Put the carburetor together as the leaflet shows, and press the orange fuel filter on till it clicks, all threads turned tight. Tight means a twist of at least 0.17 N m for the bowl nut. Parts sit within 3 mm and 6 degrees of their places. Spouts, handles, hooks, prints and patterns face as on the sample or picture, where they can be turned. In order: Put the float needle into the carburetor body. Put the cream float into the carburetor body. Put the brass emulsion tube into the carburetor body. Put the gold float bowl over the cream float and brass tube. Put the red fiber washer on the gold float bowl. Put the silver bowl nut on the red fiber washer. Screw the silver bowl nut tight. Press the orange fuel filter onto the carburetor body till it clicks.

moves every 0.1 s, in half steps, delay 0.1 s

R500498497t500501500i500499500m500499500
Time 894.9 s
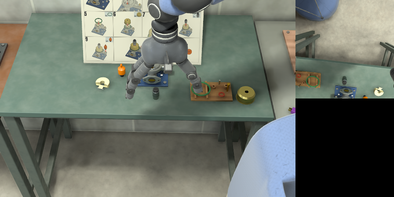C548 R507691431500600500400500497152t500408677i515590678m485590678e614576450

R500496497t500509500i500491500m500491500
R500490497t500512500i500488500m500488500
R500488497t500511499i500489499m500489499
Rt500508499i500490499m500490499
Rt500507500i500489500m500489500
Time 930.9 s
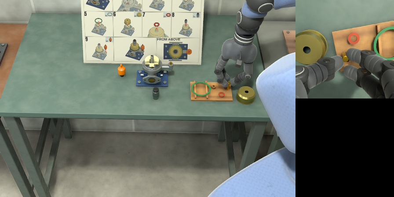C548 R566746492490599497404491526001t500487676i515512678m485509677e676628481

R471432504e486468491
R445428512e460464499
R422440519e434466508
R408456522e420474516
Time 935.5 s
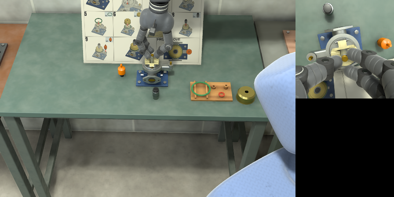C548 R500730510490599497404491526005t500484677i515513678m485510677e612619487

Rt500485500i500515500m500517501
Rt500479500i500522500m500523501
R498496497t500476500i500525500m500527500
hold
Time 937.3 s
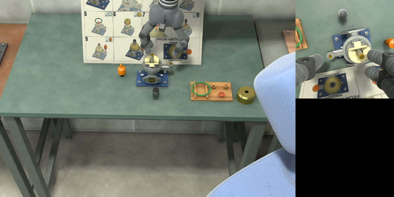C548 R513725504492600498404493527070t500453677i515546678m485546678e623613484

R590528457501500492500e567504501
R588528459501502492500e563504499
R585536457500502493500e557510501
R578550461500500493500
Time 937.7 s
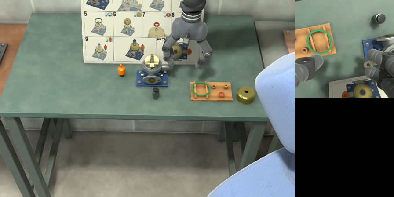C548 R531731495497600500404497528070t500453677i515546678m485546678e638614484

R562562470500500493500
R539570479
R518562487e503534518
R507546493
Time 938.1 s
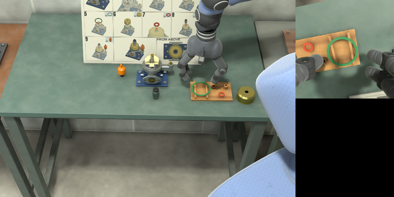C548 R541744491499600500404500528070t500453677i515546678m485546678e642619486

R502526496
hold
R499500498
hold
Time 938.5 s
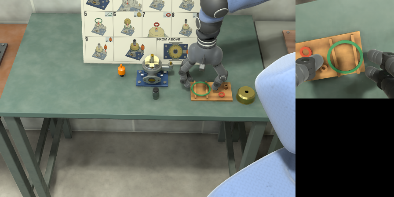C548 R542749491500600500404500528070t500453677i515546678m485546678e642623488

hold
R497500500
R497504500502500499500
R499506498
R499506498
R499506498
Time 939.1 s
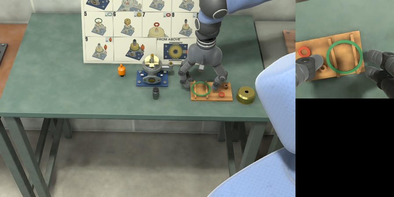C548 R542750491500600500404500528070t500453677i515546678m485546678e641624489

R499508498
R499508498
R499508498
R499506498
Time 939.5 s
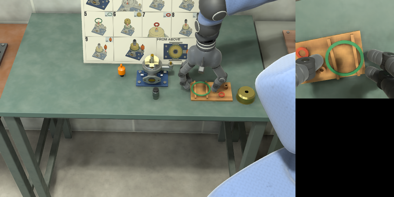C548 R542752491500600500404500528070t500453677i515546678m485546678e641625489

R500508497
R499508496
R498508497
R499504498
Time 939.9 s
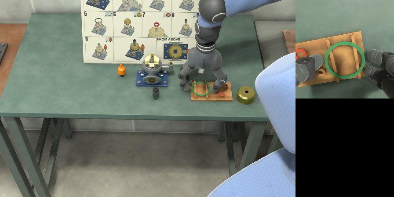C548 R542754491500600500404500528070t500453677i515546678m485546678e640626490

R499502498
R499498498
hold
hold
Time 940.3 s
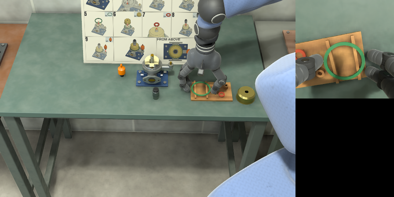C548 R541755491501600500404501528070t500453677i515546678m485546678e640626490

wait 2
Rt500499500
Rt500501500i500499500m500499500
R499496496
hold
Rt500501500
Rt500501500i500499500
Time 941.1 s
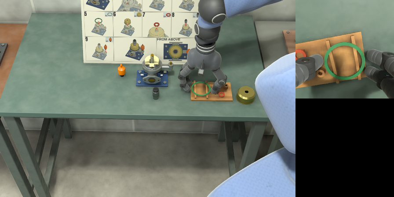C548 R542755491500600500404500528068t500454677i515545678m485545678e640626490

hold
Rt500501500m500499500
Ri500499500
Rt500503500i500497500m500497500
Rt500501500i500499500m500499500
Rt500502500i500498500m500498500
Rm500499500
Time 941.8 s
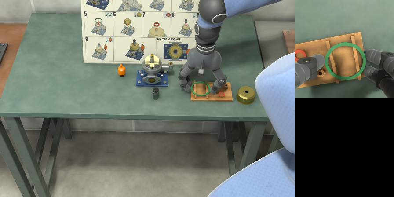C548 R542755491500600500404500528064t500456677i515543678m485543678e640626490

Rm500498500
hold
Rm500499500
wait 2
R499490498
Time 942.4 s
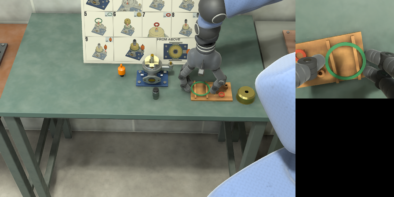C548 R542755491500600500404500528063t500457677i515542678m485542678e640626490

R499480498
R496458498
R490434500
R475414506500504500500e494456477
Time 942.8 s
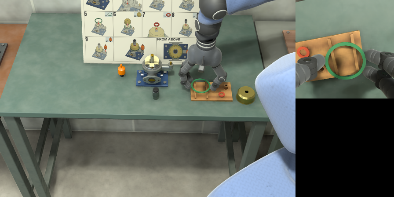C548 R541749491500600500404500528063t500457677i515542678m485542678e641624489

R458408513500506500500e474452477
R435416522500506500500e448460483
R415432529500508500500e430474491
R404452534500510500500e413486496
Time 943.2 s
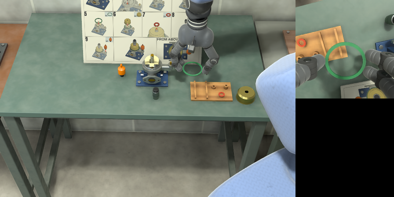C548 R529730496500600500405500532063t500457677i515542678m485542678e632613484

R400466535500512500500
R397474535500512500500
R400482532503510500500
R415506529503508500500e415516502
